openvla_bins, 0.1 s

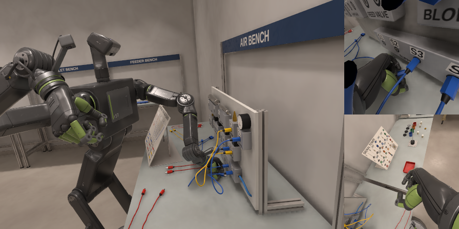R -150 42 459, 71 54 46, 11 55 -83, 14, tips 17 26 106, 17 67 108, 7 43 75, -10 40 66, -21 39 60. L 236 299 974, 47 88 6, -48 31 -82, 14, tips 18 -27 105, 17 -68 108, 6 -43 74, -10 -40 66, -22 -39 60. Base. Camera 554, -11 -96 -25

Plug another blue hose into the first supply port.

128 128 128 128 128 128 37 128 128 128 128 128 128 128 128 128 128 128 128 128 128 128 128 128 128 128 128 128 38 128 127 128 129 130 128 128 128 128 128 128 128 128 128 128 128 128 128
